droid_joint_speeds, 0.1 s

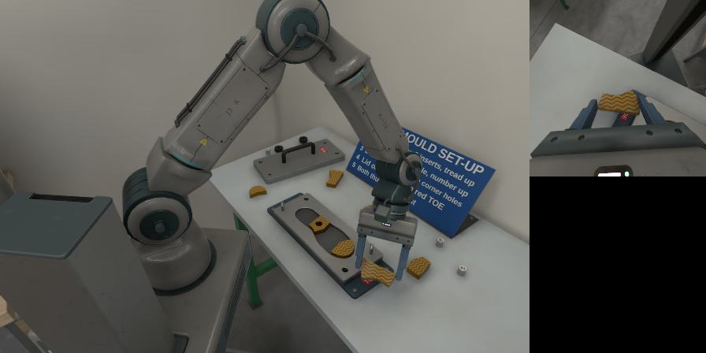R joints 60 40 -10 111 -20 46 -38, 142 -417 92, -43 11 -90, 25 97 0, 73. Torso joints 583. Base. Camera -366 -315 711, 78 20 -59, 18 -98 -9

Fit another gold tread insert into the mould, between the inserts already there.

[0.04, -0.02, 0.01, 0.00, 0.39, 0.12, 0.33, 0.39, 0.000, 0.000, 0.000, 0.00]
